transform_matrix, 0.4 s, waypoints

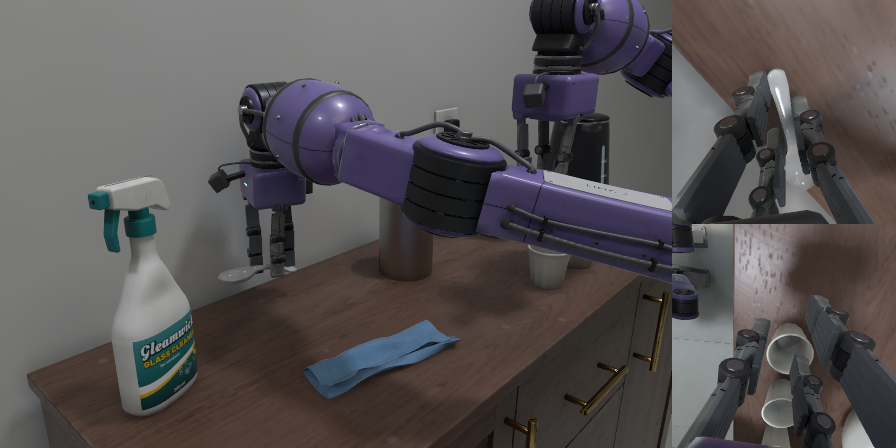R 500 62 191, 0 0 -100, 99 -11 0, 26. L 807 336 66, 6 -2 -100, -93 37 -6, 13. Camera 124 871 419, 68 -67 -32, -71 -71 -2
right matrix: 0.106 0.994 0.000 0.500 0.994 -0.106 0.004 0.062 0.004 -0.001 -1.000 0.191; gripper: 0.026
left matrix: -0.369 -0.928 0.058 0.807 -0.929 0.368 -0.022 0.336 -0.001 -0.062 -0.998 0.066; gripper: 0.013

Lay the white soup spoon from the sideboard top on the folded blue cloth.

right matrix: 0.106 0.994 -0.001 0.500 0.994 -0.106 0.004 0.062 0.004 -0.001 -1.000 0.191
left matrix: -0.361 -0.931 0.057 0.798 -0.933 0.360 -0.021 0.337 -0.001 -0.061 -0.998 0.067; gripper: 0.008
